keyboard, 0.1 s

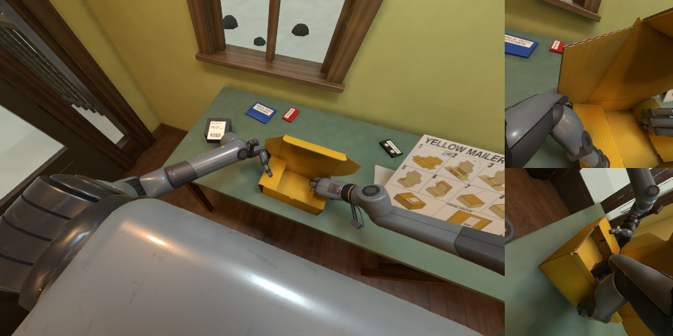R 284 654 264, 16 92 37, -92 0 40, 32, tips 17 21 123, 26 69 125, 6 70 124, -14 66 121. L 98 629 371, 60 60 -53, -43 -32 -84, 96, tips 17 11 121, 29 -106 123, 6 -107 124, -18 -107 121. Base. Head 21 60. Camera 696, 0 87 50, 100 0 0

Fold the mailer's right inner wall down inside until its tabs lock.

R> d2 i2 l1 x13 thumb 1 3 0 index -1 -2 0 middle 0 -3 0 ring 0 -2 0
